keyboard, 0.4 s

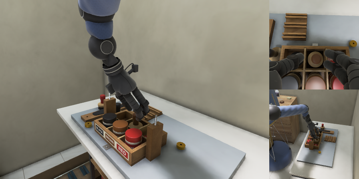R 6 252 518, 36 89 29, 61 0 -79, 50, tips 0 -37 177, 15 35 178, -15 35 178. Base. Camera 376, 1 31 95, 100 -3 0

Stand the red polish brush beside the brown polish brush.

> a12 r48 w36 k1 q1 j1 B 0 0 0.1
